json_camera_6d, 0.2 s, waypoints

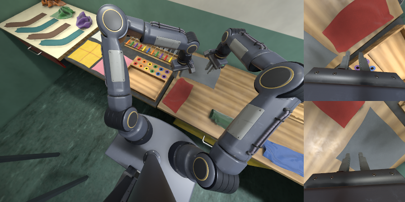R 367 -200 673, 0 40 92, -24 -89 39, 24. L 164 -162 657, 0 41 91, -97 21 -10, 24. Base. Head 30 66. Camera 1464, 0 -40 -92
{"right": {"position": [0.367, -0.200, 0.673], "rotation": [-0.972, 0.215, -0.096, -0.236, -0.891, 0.388], "gripper": 0.024}, "left": {"position": [0.164, -0.162, 0.657], "rotation": [0.231, 0.889, -0.396, -0.973, 0.211, -0.095], "gripper": 0.024}, "base": [0.000, 0.000, 0.000], "head": [0.519, 1.154]}

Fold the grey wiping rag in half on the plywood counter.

{"right": {"position": [0.393, -0.199, 0.675], "rotation": [-0.995, 0.089, -0.041, -0.098, -0.912, 0.399], "gripper": 0.024}, "left": {"position": [0.182, -0.186, 0.669], "rotation": [0.389, 0.844, -0.369, -0.921, 0.356, -0.157], "gripper": 0.024}, "base": [0.000, 0.000, 0.000], "head": [0.519, 1.154]}
